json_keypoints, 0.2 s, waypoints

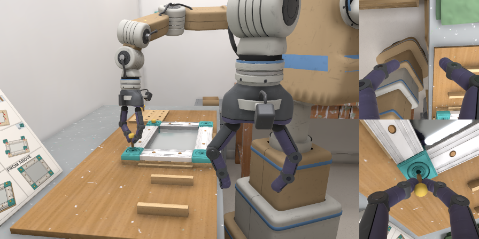R 499 -88 90, 7 15 -99, -59 80 8, 3, tips 0 -9 146, 0 11 146. L 356 349 169, 0 0 -100, 92 -40 0, 58, tips 0 38 146, 0 -37 146. Base. Camera 540 641 374, -24 -92 -30, -96 26 -3
{"right": {"points": [489.8, -105.9, 208.7, 505.6, -97.2, 89.5, 492.1, -79.1, 91.2], "thumb": [0.0, -8.6, 145.9], "index": [0.0, 10.7, 146.2]}, "left": {"points": [355.5, 349.8, 289.3, 391.6, 333.9, 169.4, 320.0, 364.8, 169.1], "thumb": [0.0, 37.7, 145.9], "index": [0.0, -36.9, 146.5]}, "base": [0.0, 0.0, 0.000]}

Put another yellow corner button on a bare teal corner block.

{"right": {"points": [489.4, -104.7, 197.4, 504.8, -95.9, 78.3, 492.9, -79.9, 79.6], "thumb": [0.0, 1.7, 141.3], "index": [0.0, -5.2, 138.7]}, "left": {"points": [355.0, 350.6, 289.3, 391.5, 333.6, 169.7, 320.1, 364.6, 168.9], "thumb": [0.0, 37.0, 145.9], "index": [0.0, -36.6, 146.4]}}
